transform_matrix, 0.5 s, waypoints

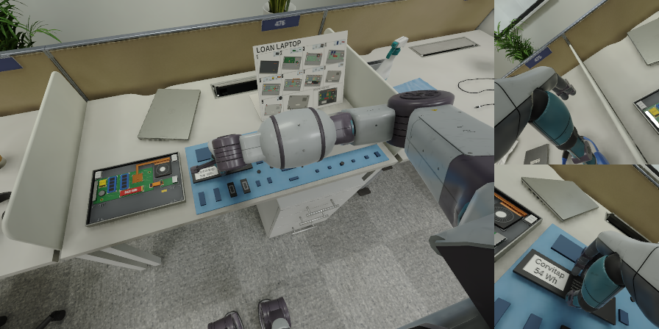R 593 -40 790, -1 0 -100, 100 1 -1, 36, tips 21 29 154, 30 84 155, 6 87 155. L 641 580 1021, 0 0 -100, -100 0 0, 119, tips 21 13 152, 30 -130 154, 6 -130 154. Base. Head -17 58. Camera 179 -20 1434, 51 -15 -85, -29 -96 0
right matrix: -0.013 1.000 -0.013 0.593 1.000 0.013 0.004 -0.040 0.004 -0.013 -1.000 0.790; gripper: 0.036; thumb: 0.021 0.029 0.154; index: 0.030 0.084 0.155; middle: 0.006 0.087 0.155
left matrix: 0.000 -1.000 0.000 0.641 -1.000 0.000 0.000 0.580 0.000 0.000 -1.000 1.021; gripper: 0.119; thumb: 0.021 0.013 0.152; index: 0.030 -0.130 0.154; middle: 0.006 -0.130 0.154
base: 0.000 0.000 0.000
head: -0.290 1.009

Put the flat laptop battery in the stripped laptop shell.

right matrix: -0.004 1.000 -0.016 0.583 1.000 0.004 0.006 0.014 0.006 -0.016 -1.000 0.820; gripper: 0.021; thumb: 0.023 0.051 0.148; index: 0.030 0.072 0.152; middle: 0.006 0.080 0.153
left matrix: 0.001 -1.000 0.000 0.641 -1.000 -0.001 0.000 0.580 0.000 0.000 -1.000 1.021
